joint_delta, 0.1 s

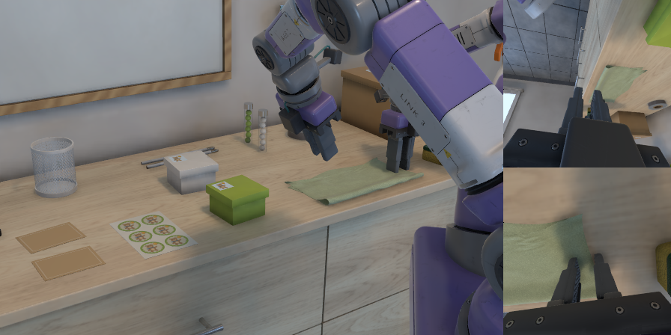R joints 117 44 68 97 -59 58 -169, 173 -608 13, 3 4 -100, -67 -75 -5, 23. L joints -39 52 14 85 5 50 94, 306 -279 162, -27 -42 -87, 74 -66 9, 16. Torso joints 226. Camera 208 827 581, 18 -91 -38, -98 -20 1

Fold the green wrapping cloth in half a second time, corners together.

R497504500505504496503486 L499501500498500501501500
